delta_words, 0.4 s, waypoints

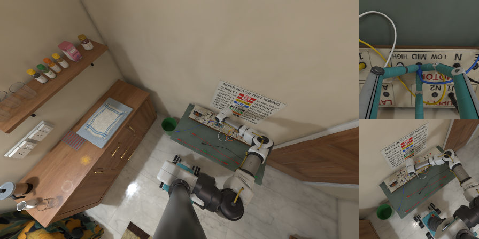R 390 1163 475, 3 100 5, -54 -3 84, 5, tips 0 -8 198, 7 5 199, -9 6 199. Base. Camera 1991, 0 91 42, 100 0 0

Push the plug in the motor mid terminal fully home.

R down 17 near 3 tipaway 0 open 18t500519493i475484488m526484487 B500500500
